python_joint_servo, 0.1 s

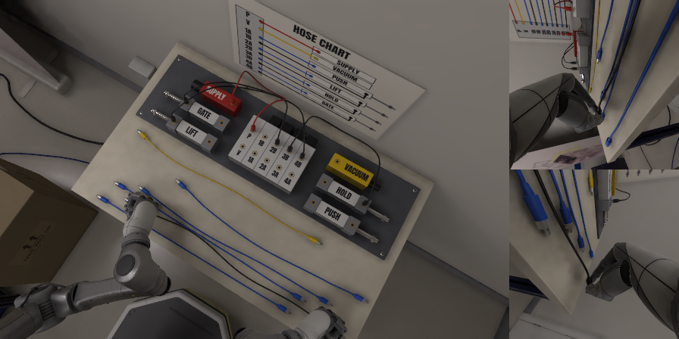R joints 2 26 -31 122 -38 -96 11, 485 -372 41, 2 -78 -63, 100 -2 5, 0, tips 16 38 135, 17 61 136, 7 47 73, -11 44 64. L joints 7 14 -39 116 -47 -101 9, 493 263 41, 5 78 -63, -100 2 -4, 0, tips 17 -39 134, 17 -63 135, 7 -48 73, -11 -44 64. Torso joints 790. Base. Camera 529 -104 1087, 20 12 -97, 51 -86 0
right.servo_j([0.039, 0.448, -0.534, 2.125, -0.661, -1.676, 0.190])
right.gripper.move(0.000)
right.move_thumb(0.016, 0.038, 0.135)
right.move_index(0.017, 0.061, 0.136)
right.move_middle(0.007, 0.047, 0.073)
right.move_ring(-0.011, 0.044, 0.064)
left.servo_j([0.127, 0.242, -0.686, 2.032, -0.824, -1.764, 0.155])
left.gripper.move(0.000)
left.move_thumb(0.017, -0.039, 0.134)
left.move_index(0.017, -0.063, 0.135)
left.move_middle(0.007, -0.048, 0.073)
left.move_ring(-0.011, -0.044, 0.064)
torso.move(0.790)
base.move(0.000, 0.000, 0.000)

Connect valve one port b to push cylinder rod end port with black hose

right.servo_j([0.047, 0.444, -0.535, 2.133, -0.661, -1.692, 0.178])
right.move_thumb(0.017, 0.048, 0.132)
right.move_index(0.019, 0.052, 0.133)
right.move_middle(0.007, 0.047, 0.070)
right.move_ring(-0.011, 0.045, 0.062)
left.servo_j([0.125, 0.220, -0.673, 2.036, -0.840, -1.762, 0.129])
left.move_thumb(0.018, -0.046, 0.132)
left.move_index(0.019, -0.056, 0.133)
left.move_middle(0.007, -0.048, 0.070)
left.move_ring(-0.011, -0.045, 0.062)
